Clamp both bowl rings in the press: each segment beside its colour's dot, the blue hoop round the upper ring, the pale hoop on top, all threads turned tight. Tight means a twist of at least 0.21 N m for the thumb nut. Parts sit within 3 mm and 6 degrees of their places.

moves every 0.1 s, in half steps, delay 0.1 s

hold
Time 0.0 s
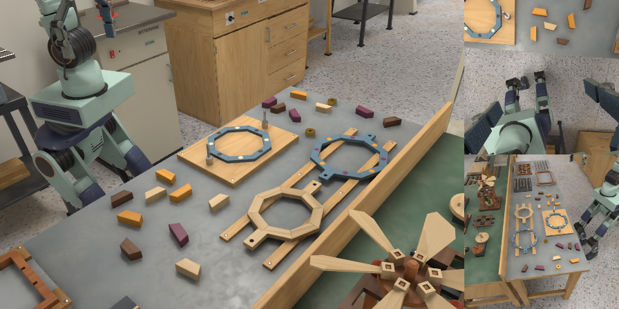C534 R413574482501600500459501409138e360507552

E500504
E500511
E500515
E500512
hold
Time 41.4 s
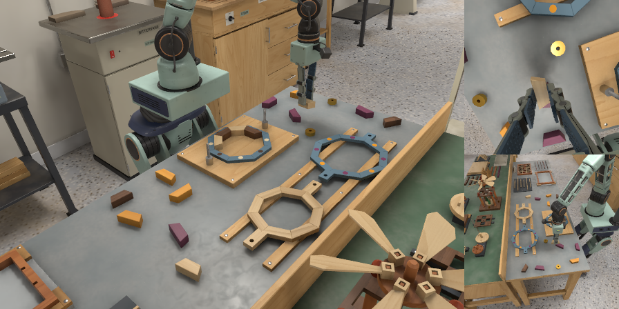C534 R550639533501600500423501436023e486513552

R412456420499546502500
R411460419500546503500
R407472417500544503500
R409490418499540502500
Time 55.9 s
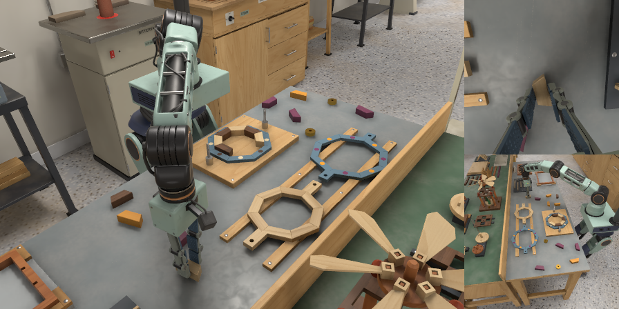C534 R469654386501600499445500417024e468566472

hold
hold
hold
hold
R505486521
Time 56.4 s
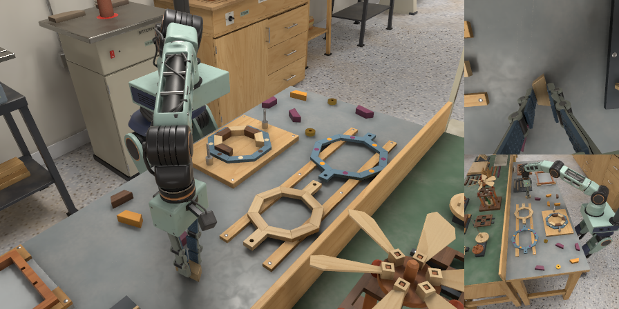C534 R469654386501600499445500417023e468566472

R514472545500498500500
R523464577499492502500e537402557
R531470600502486501500
R535476615502482501500
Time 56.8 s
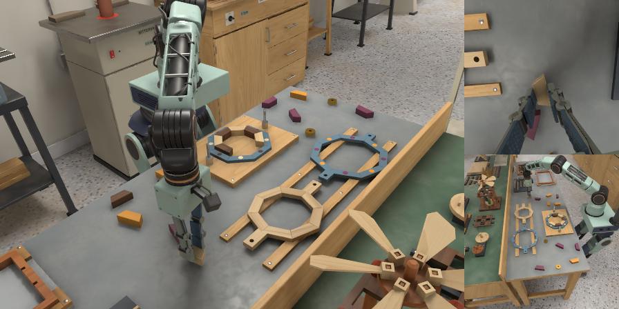C534 R472650395501600499447499415023e472553479

R535480621503480502500
R537484622504476501500
R537488619504474501500
R535488621503474500500
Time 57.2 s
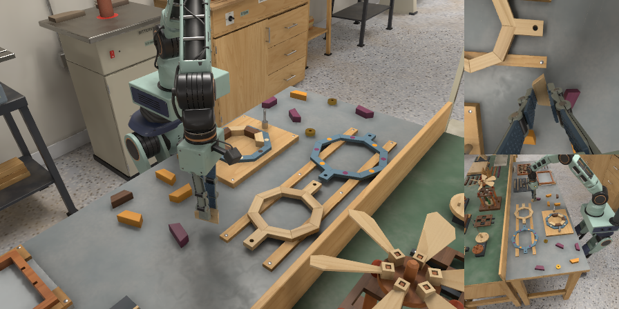C534 R479645420500600498460499408023e477532497

R535486618503474500500
R537486619504472501500
R538488617504474501500
R538488617502476501500
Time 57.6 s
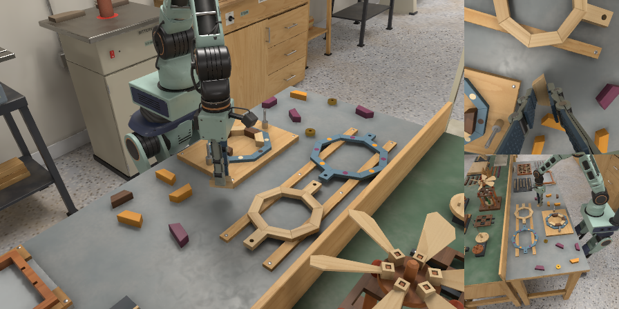C534 R487643445500600499480499402023e475519514

R535490618502476501500
R536494616503480500500
R533500607503484500500
R526510583503488500500
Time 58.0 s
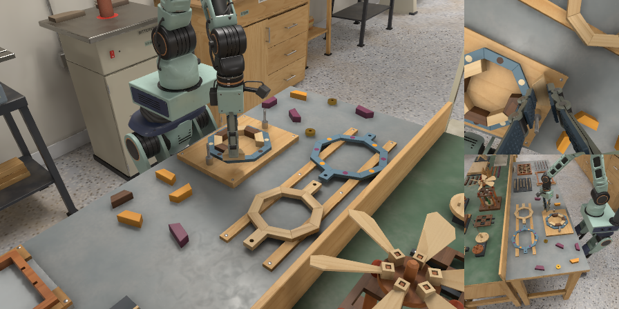C534 R495641471500600499497499400023e470511531

R517518555503492500500
R509514524
R502506507
hold
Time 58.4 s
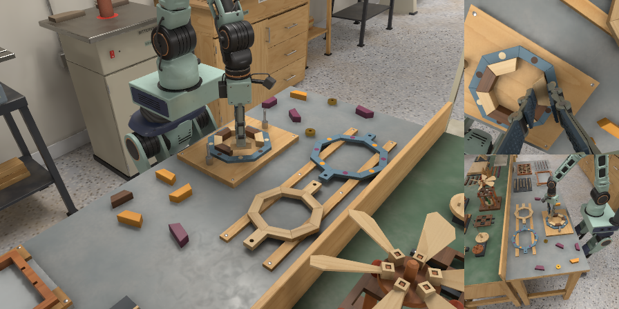C534 R499643484500600500503500400023e469510536

hold
R498506499500502500500
R497514500498504499500
R499524502
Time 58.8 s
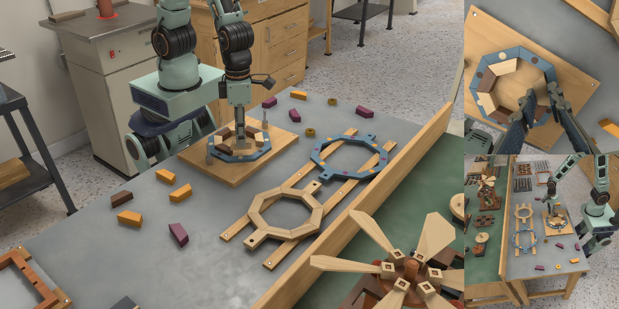C534 R499644484500600500503500400023e469510535

R499526502
R498520496
R496514492
R498508493
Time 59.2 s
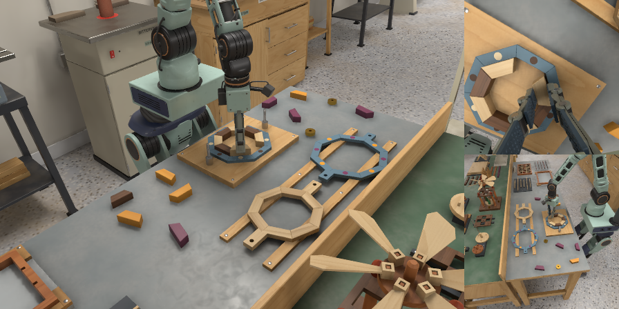C534 R498649484500600500501500400023e472511533

R500506497
R498504499
hold
hold
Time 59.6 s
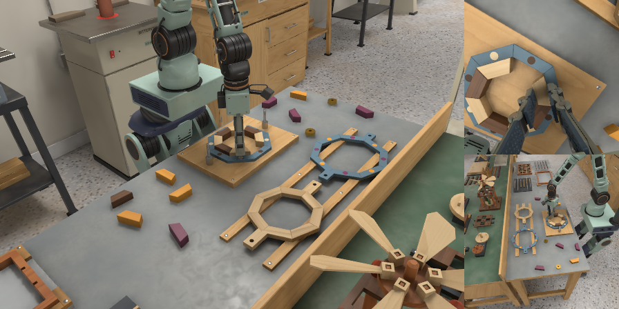C534 R498650483501600500502500400023e472512531

R498500499500500500511
hold
hold
hold
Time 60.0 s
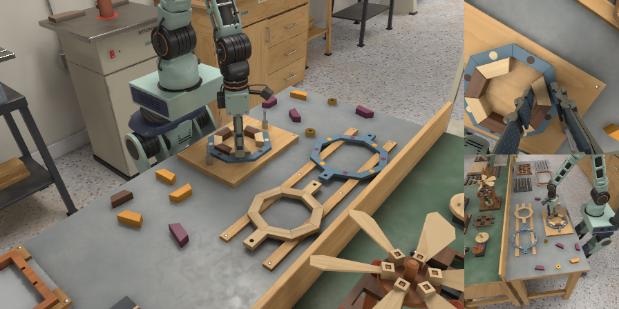C534 R498650483501600500502500400034e472512531

R500486500
R497460498500504500500
R482434491500520500504
R458416479500544500500
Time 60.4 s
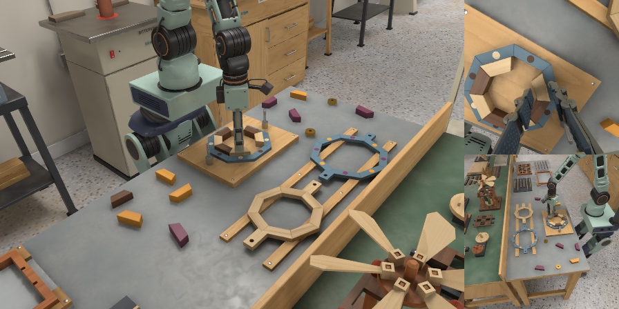C534 R497645483501600499499499400034e470510534

R432424467502568501500
R409450455502584501500
R397480451500592503500
R398500452499596502500
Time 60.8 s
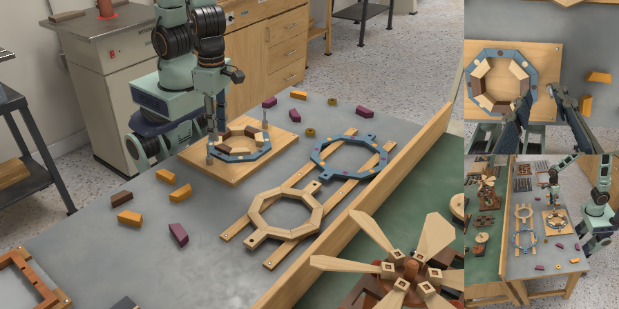C534 R481631475501600500449500414038e460507541

R400514454499600502500
R404520454500600503500
R404520454500600503500e522514449
R406520456499598502500e523518445
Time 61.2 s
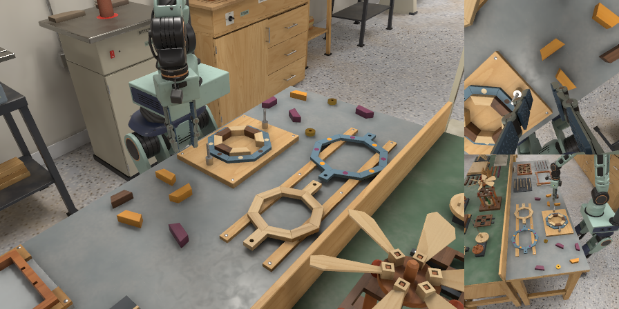C534 R460634465500600501404500472038e461509534

R402522455499596502500
R397524451499596502500
R395524450499592502500
R397524451499580502500
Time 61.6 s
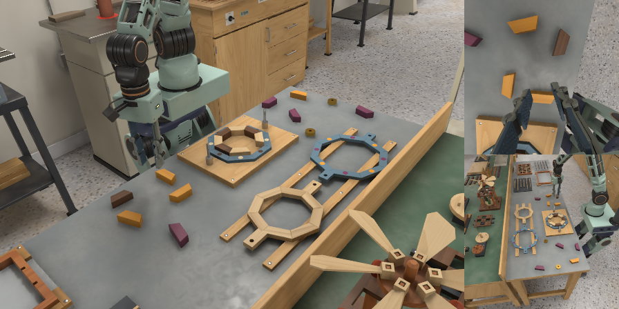C534 R438639454501600501410500544038e465514520

R409524458498562503500
R431524469499540502500
R459516482499520502500
R486506492
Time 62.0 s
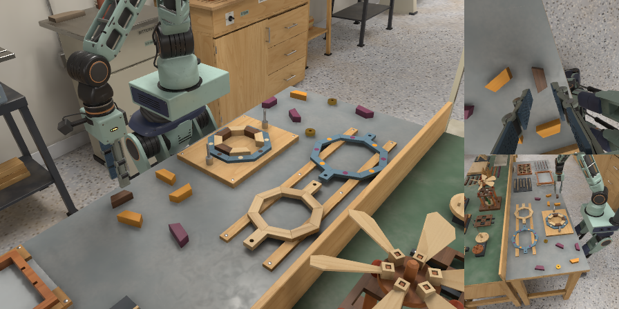C534 R420644446501600501435500576038e463523504

hold
R503500500497500500500
R500500500
hold
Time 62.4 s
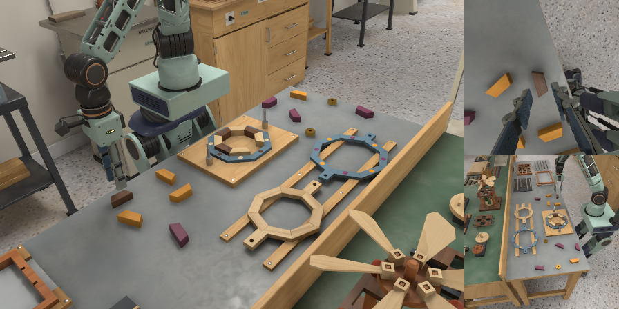C534 R420644446500600500436500577038e463523503

R498512499
R498536496
R499552494502500501500
R500552497
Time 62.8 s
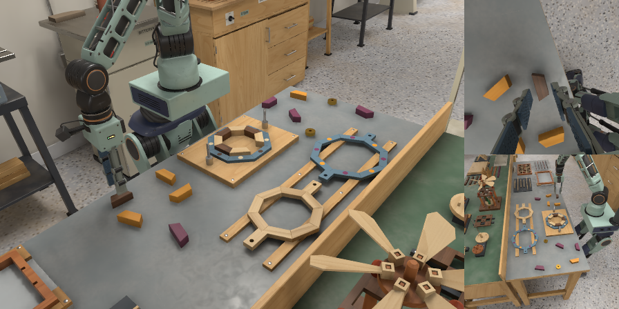C534 R420649445500600500436500577038e462525501

R500536500
hold
R500502500
hold
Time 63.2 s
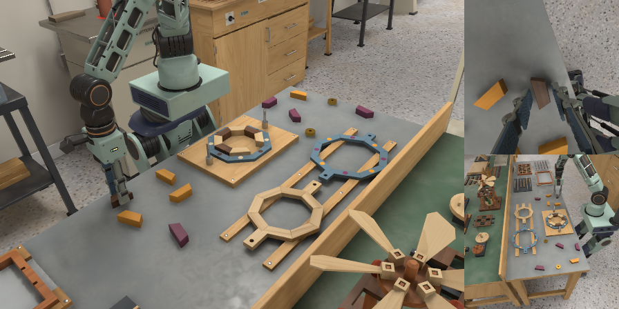C534 R419655445500600500436499577038e462529496

R500500500500500500474
hold
hold
hold
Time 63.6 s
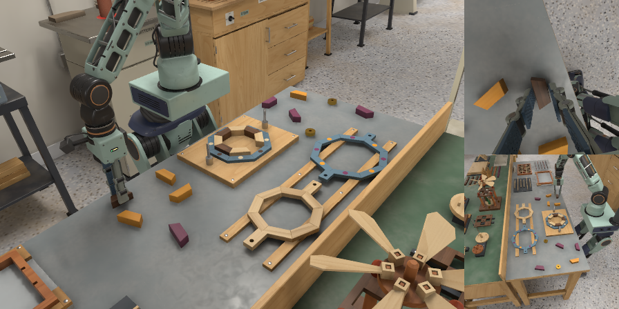C534 R419655445500600500436500577024e462528497

hold
hold
hold
hold
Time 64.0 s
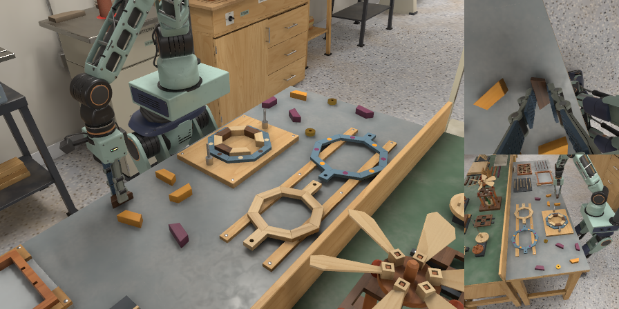C534 R419655445500600500436500577023e462528497

R512478504
R528454513
R557442527
R582444538500498500500
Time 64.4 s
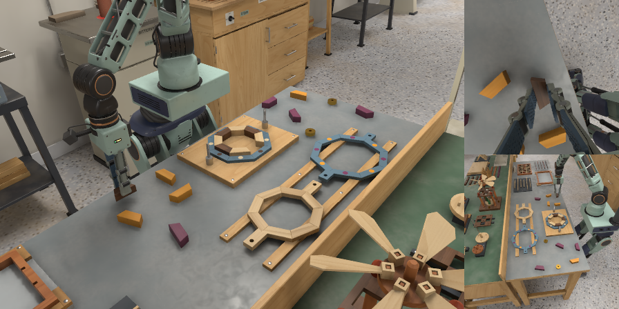C534 R424649447500600500436500577023e464525501

R597448544500496500500
R602454548
R603462549501496498500
R606464551
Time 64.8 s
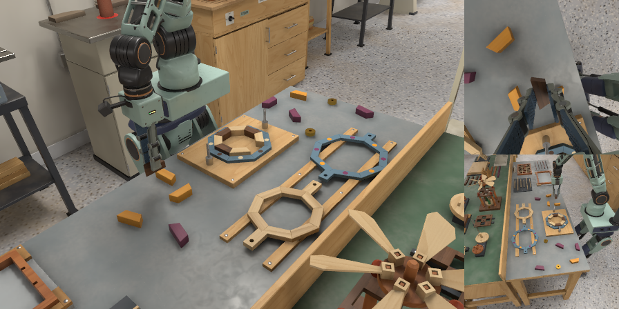C534 R445638457500600499434500575023e469515520

R606466551501496498500
R605466550503494500500
R606466548503494500500
R606466548501496498500
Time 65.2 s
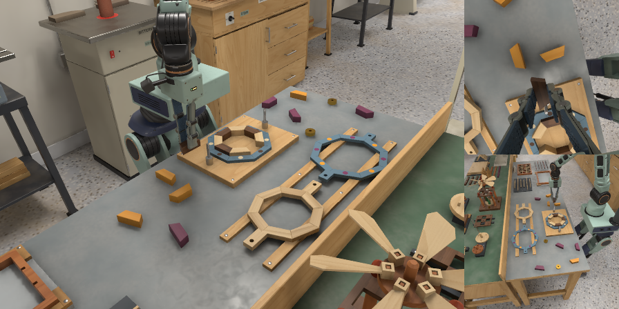C534 R468630468499600500431500573023e466509537

R606470551501496498500
R608474552501496498500
R609488551501496498500
R605508550500496497500
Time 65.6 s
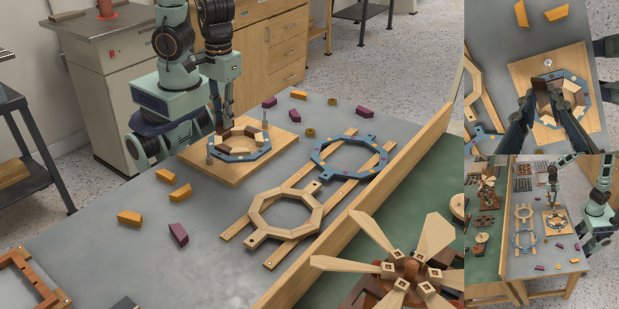C534 R491624479499600500429500570023e461507546

R588544542
R566572531501498498500
R537576517501498498500
R514560505e554516488
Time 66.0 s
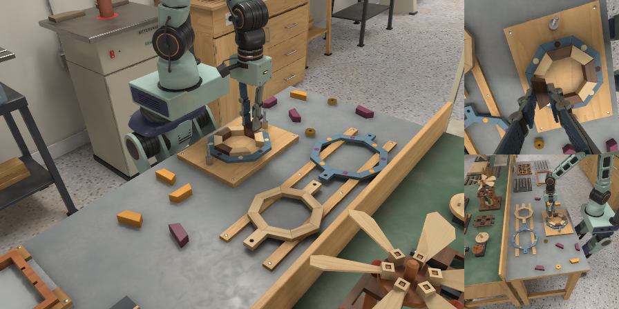C534 R508635488499600500428499569023e470508545

R500532500
hold
hold
hold
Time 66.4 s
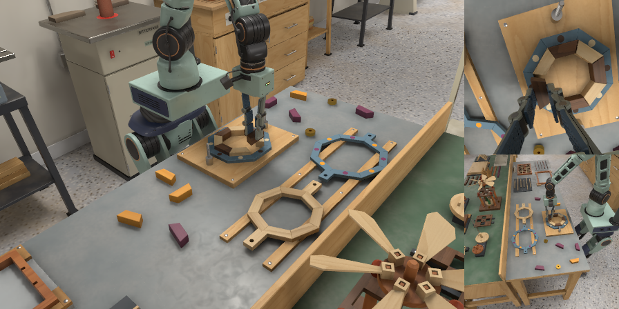C534 R509641488500600500427500569023e478510543

R501508498502500501500
R501514498
R501516498
R499516502
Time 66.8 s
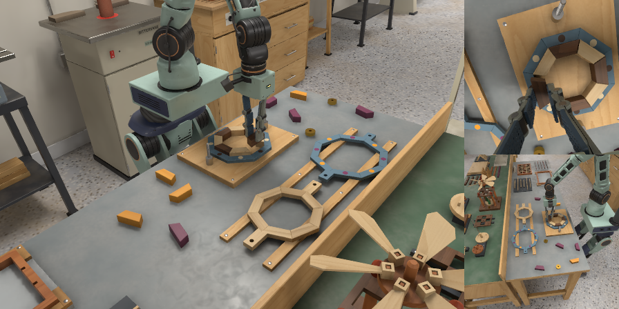C534 R509643488500600501427499569023e479511542

R499516502
R500514500
R499512502
R499512502
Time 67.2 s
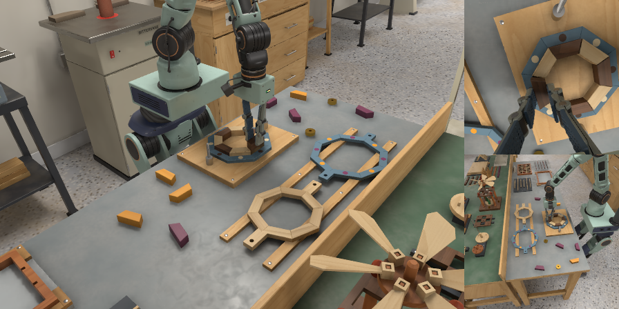C534 R509646488500600501427499569023e482512541

R499512502
R499512502
R500512500
R500512500
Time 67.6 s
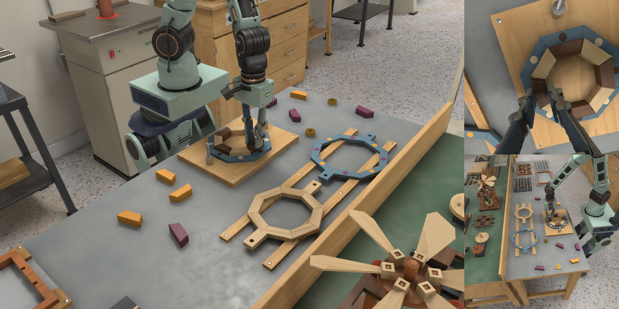C534 R509648488500600501427499569023e483513540

R500512500
R500508500
hold
hold
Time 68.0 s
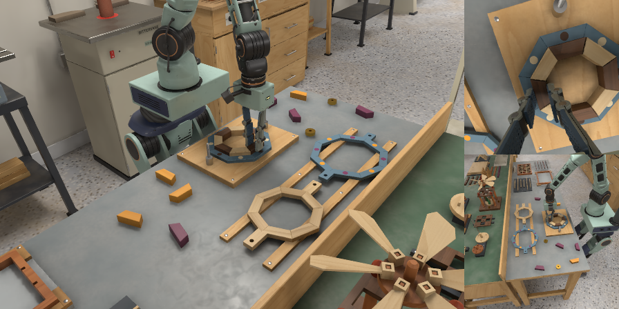C534 R509651488500600501427499569023e485514539

R500500500500502500511
hold
hold
hold
R501496498
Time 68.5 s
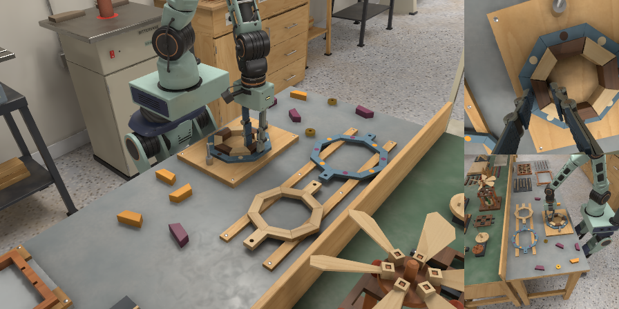C534 R509651488500600501428499569034e485514539

R508474499500498500500
R520450500500494500504
R554440500500482500500
R591446498500470500500
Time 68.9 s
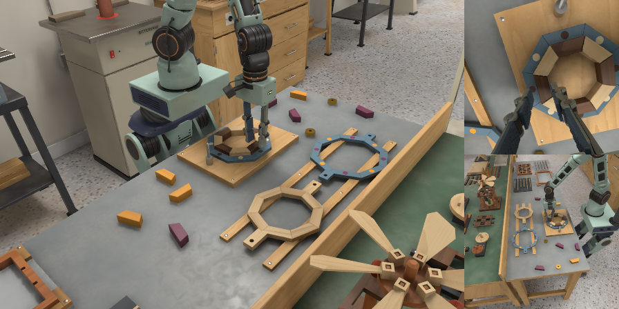C534 R511645488500600501427499568034e482512541

R616466498500460500500
R623488499500452500500
R626502498500444500500
R626510498501440498500
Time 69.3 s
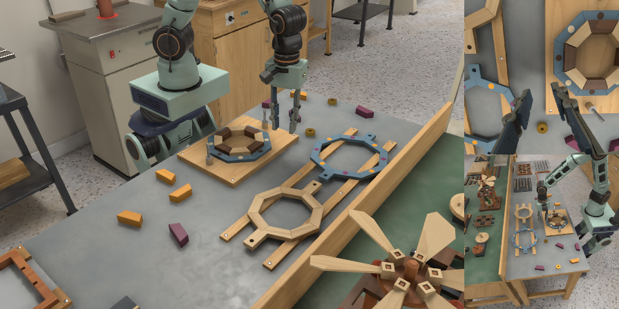C534 R533637488499600500411499545038e489515542

R627512499501440498500
R627514499501440498500
R627514497500442497500
R627514497500446497500
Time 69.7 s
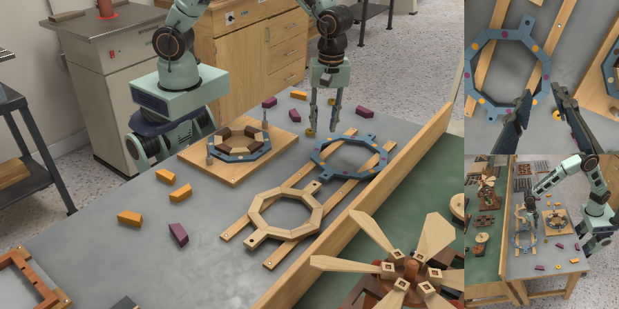C534 R560639488498600501400498501038e504525537

R623514499500452497500
R616516498500460497500
R591516498500472497500
R566516499500484497500
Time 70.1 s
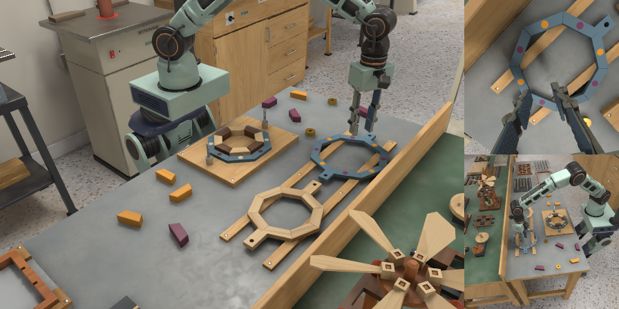C534 R587642487499600500406499466038e519541532

R533508499
R510502500500498497500
hold
hold
